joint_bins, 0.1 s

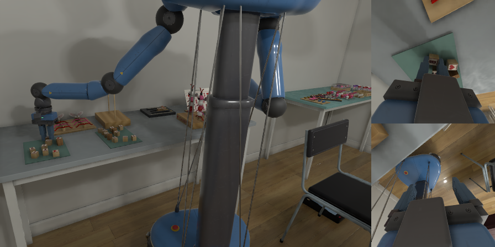R joints 0 -35 142 0 -107 0, 219 -215 93, 0 0 -100, 0 -100 0, 94. L joints 79 36 52 0 -88 -89, 188 760 28, 0 -1 -100, -17 -98 1, 23. Torso joints 692. Base. Camera -971 382 512, 91 -23 -34, -22 -97 6

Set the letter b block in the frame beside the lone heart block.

128 128 128 128 128 128 255 128 128 131 128 125 128 49 128 128 128 128
